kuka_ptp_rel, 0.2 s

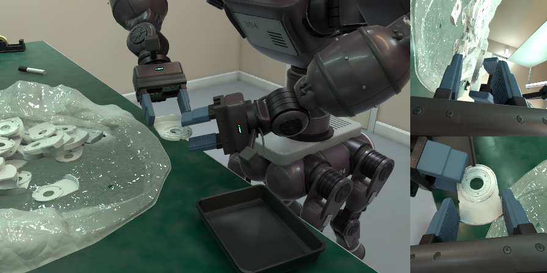R joints 155 24 -125 88 -109 -3 53, 711 243 906, 18 77 -61, 97 -24 0, 59. L joints -50 116 57 119 -69 -26 71, 699 308 890, 80 -56 -21, 20 -9 98, 42. Torso joints 74. Camera 1034 853 1188, -50 -75 -43, -83 56 -1

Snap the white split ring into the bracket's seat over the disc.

R: PTP_REL {A1 0.41, A2 0.01, A3 -0.05, A4 0.12, A5 0.05, A6 0.06, A7 0.10}
R: GRIP(49.2)
L: PTP_REL {A1 2.10, A2 4.58, A3 -5.96, A4 -2.75, A5 -6.56, A6 -12.35, A7 4.90}
SET_torso({t1 -1.2})
